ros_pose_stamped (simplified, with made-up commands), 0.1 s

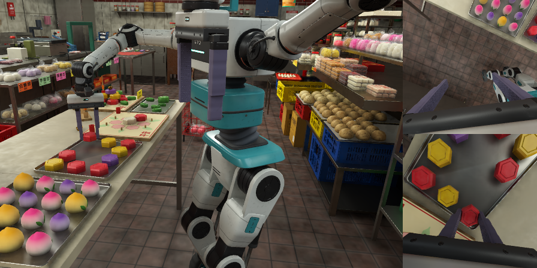R 478 -298 37, 0 0 -100, 100 -8 0, 48. L 326 407 323, 0 0 -100, 0 -100 0, 128. Base. Camera 562 933 467, -40 -85 -34, -91 41 2
right_pose: {position: {x: 0.4779, y: -0.2984, z: 0.0374}, orientation: {x: -0.736, y: -0.677, z: 0.000, w: 0.001}}
right_gripper: {position: 0.0485}
left_pose: {position: {x: 0.3259, y: 0.4074, z: 0.3229}, orientation: {x: -1.000, y: -0.001, z: 0.000, w: 0.000}}
left_gripper: {position: 0.1280}
base: {forward: 0.0000, left: 0.0000, turn_left: 0.000}

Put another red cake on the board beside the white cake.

right_pose: {position: {x: 0.4547, y: -0.3263, z: 0.0633}, orientation: {x: -0.715, y: -0.699, z: 0.000, w: 0.001}}
right_gripper: {position: 0.0469}
left_pose: {position: {x: 0.3257, y: 0.4072, z: 0.3230}, orientation: {x: -1.000, y: -0.001, z: -0.001, w: 0.000}}
